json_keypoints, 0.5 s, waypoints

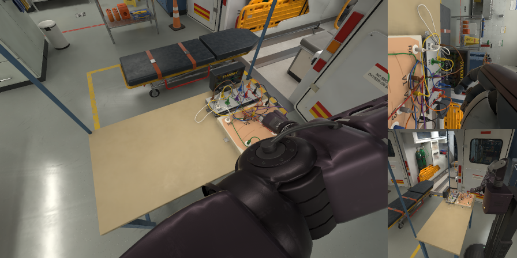R 166 -492 1067, 4 -70 -71, 100 5 1, 42, tips 13 2 99, 13 77 99, 5 36 63, -9 34 56, -18 33 50. Base. Head -40 57. Camera 102 -49 1552, 42 -35 -84, -65 -76 0
{"arm": {"points": [161.0, -408.6, 1152.3, 135.4, -494.0, 1066.1, 197.3, -490.8, 1066.9], "thumb": [12.8, 1.9, 98.8], "index": [12.7, 76.5, 99.5], "middle": [5.3, 36.2, 62.8], "ring": [-8.6, 34.1, 55.6], "little": [-17.8, 33.1, 50.0]}, "base": [0.0, 0.0, 0.000], "head": [-0.706, 0.995]}

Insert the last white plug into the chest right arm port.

{"arm": {"points": [168.2, -475.4, 1186.0, 135.1, -488.9, 1067.3, 196.8, -498.3, 1067.5], "thumb": [12.9, 1.4, 98.8], "middle": [5.3, 36.3, 62.9], "ring": [-9.0, 34.2, 55.7], "little": [-17.5, 33.1, 50.1]}, "base": [0.0, -0.2, 0.000]}
